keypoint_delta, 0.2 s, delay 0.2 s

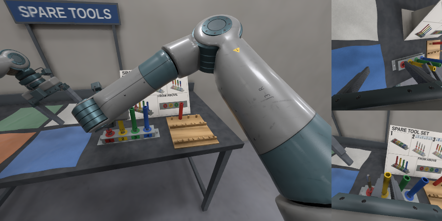R -212 308 469, -14 53 83, 99 0 16, 21. L -426 320 472, 42 91 8, 88 -42 19, 128. Base. Head -11 32. Camera 450, 0 53 85, 100 0 0

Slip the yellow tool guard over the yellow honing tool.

R500505500509500501490500498 L500500500500500500500500500
